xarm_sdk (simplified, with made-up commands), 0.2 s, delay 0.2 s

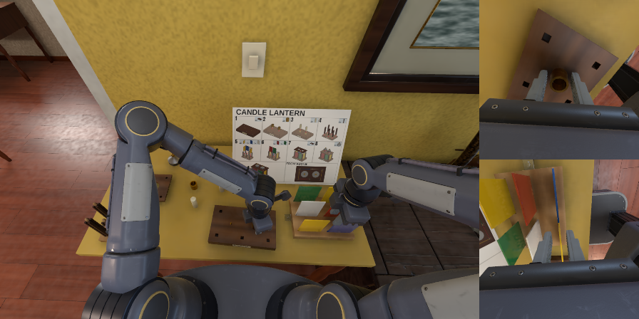R 308 -265 954, 0 0 -100, -100 0 0, 22. L 317 -40 842, 0 0 -100, -94 -35 0, 38. Base. Camera 48 3 1528, 62 3 -78, 5 -100 0
right.set_servo_cartesian([307.7, -264.9, 954.3, 179.9, 0.2, -89.8])
right.set_gripper_position(173)
left.set_servo_cartesian([316.7, -39.6, 841.5, -180.0, 0.1, -69.8])
left.set_gripper_position(291)
base.move(0.0, 0.0, 0.0)

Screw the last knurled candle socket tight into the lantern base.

left.set_servo_cartesian([316.4, -39.8, 850.3, -180.0, 0.1, -70.0])
base.move(0.1, 0.0, 0.0)
